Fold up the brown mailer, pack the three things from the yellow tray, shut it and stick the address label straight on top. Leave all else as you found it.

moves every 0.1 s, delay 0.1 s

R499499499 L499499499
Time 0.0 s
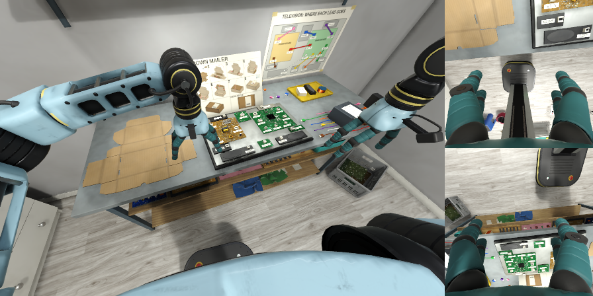C551 R589578314500600500402500481112t519434631i519566631m481566631r481434631e621556254 L478588321500600500598500519112t519566631i519434631m481434631r481566631e410542288 E488552

R499497499 L499497499
R499491499e500491501 L499491499e501492500
R499482499e500484501 L499482498e501484500
R499473498e500477502 L499473498e501477500
R499471498e500476502 L499472498e501475500
R499474498e500476502 L499474499e501476501
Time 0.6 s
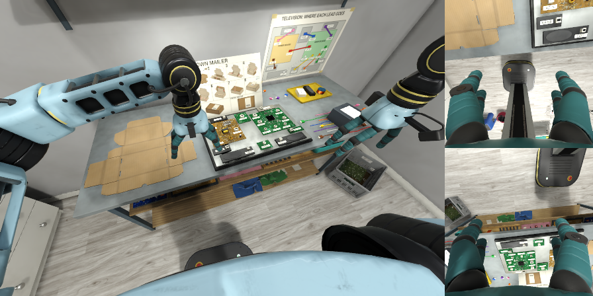C551 R588577314500600500402500481112t519434631i519566631m481566631r481434631e621555254 L478586320500600500598500519112t519566631i519434631m481434631r481566631e410540288 E488552

R499474499e500475501 L500475499e501475501
R499472499e500472500 L500473499e501473501
R500470499e500470500 L500470499e501471500
R499472498e500472500 L499472499e500473500
R499475498e500473499 L499475499e500474500
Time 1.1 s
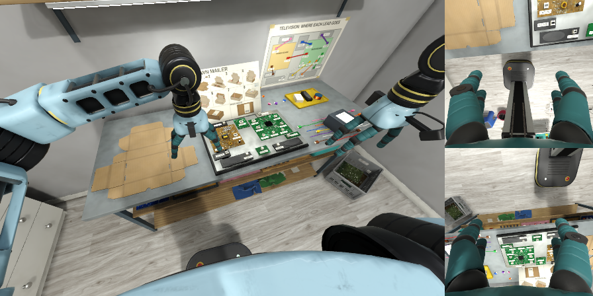C551 R589577314500600500402500481112t519434631i519566631m481566631r481434631e621555254 L478586321500600500598500519112t519566631i519434631m481434631r481566631e410540288 E488552

R499481499e500476498 L499482499e500478500
L499489498
L499495498
hold
hold
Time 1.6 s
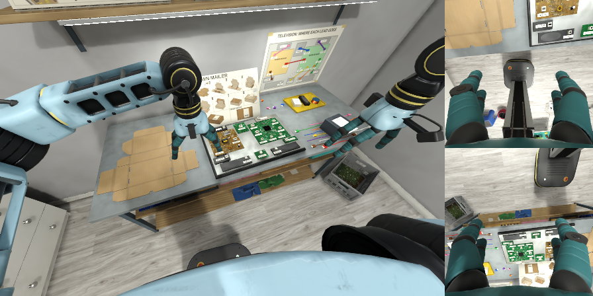C551 R589578315500600500402500481112t519434631i519566631m481566631r481434631e621556254 L478587321500600500598500519112t519566631i519434631m481434631r481566631e410542288 E488552

R499498498
L500499498500500499500
L504501496498501496500
L511502492495501490500e498504500
L521503488492502483500e494505498
L530502483489501474500e490506496
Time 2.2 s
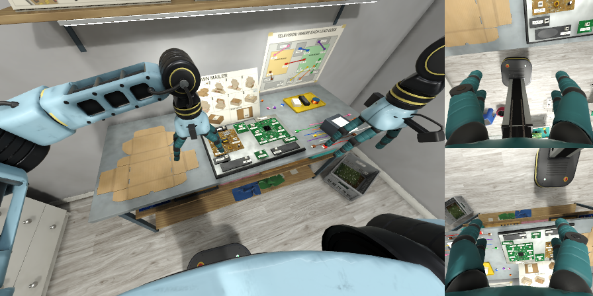C551 R588578314500600500402500481112t519434631i519566631m481566631r481434631e621556254 L482588319508600495598493518112t519566631i519434631m481434631r481566631e409543288 E488552

L539498480486500466500e486510494
L547489480484496458500e484515493
Re500501501 L551476485482492451500e482516491
L551462495481485446500e479519489
L544448511480477442500e478521487
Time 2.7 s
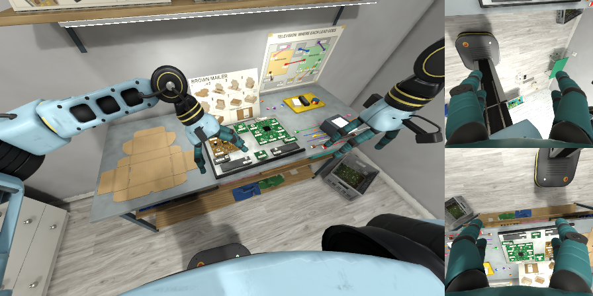C551 R588579314500600500402500481112t519434631i519566631m481566631r481434631e621556254 L502583311560577477579447531112t519566631i519434631m481434631r481566631e403548285 E488552

L531439532478467440500e476523484
L510438557477456441500e473523480
L483447582474445446500e473522478
L453469602471435454500e474525476
L422501611466429465500e475525474
